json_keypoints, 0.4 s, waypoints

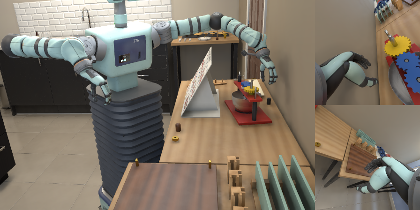R 450 -368 253, 0 0 -100, 98 20 0, 46, tips 12 10 105, 20 68 106, 5 69 105. L 603 414 164, 1 -1 -100, -96 27 -2, 38, tips 13 -14 105, 20 -65 105, 5 -65 105. Base. Camera 1360 -799 605, -75 56 -36, 62 78 -7
{"right": {"points": [450.1, -368.0, 372.6, 417.7, -374.3, 252.6, 482.5, -361.3, 252.6], "thumb": [12.3, 9.9, 104.5], "index": [20.2, 68.5, 105.6], "middle": [5.5, 68.6, 105.1]}, "left": {"points": [601.7, 416.1, 284.0, 575.3, 422.3, 163.5, 631.3, 406.4, 164.5], "thumb": [12.6, -14.0, 104.6], "index": [19.7, -64.7, 105.3], "middle": [5.1, -64.9, 105.3]}, "base": [0.0, 0.0, 0.000]}

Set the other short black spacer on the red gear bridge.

{"right": {"points": [450.3, -367.9, 372.6, 417.7, -374.3, 252.6, 482.8, -361.2, 252.6], "thumb": [12.4, 9.6, 104.5], "index": [20.2, 68.7, 105.6], "middle": [5.4, 67.9, 105.1]}, "left": {"points": [569.0, 507.9, 184.8, 541.0, 516.1, 64.8, 596.4, 498.6, 64.7], "thumb": [12.1, -14.1, 104.5], "index": [19.6, -64.9, 105.3], "middle": [5.1, -65.3, 105.0]}, "base": [0.0, 0.2, 0.000]}
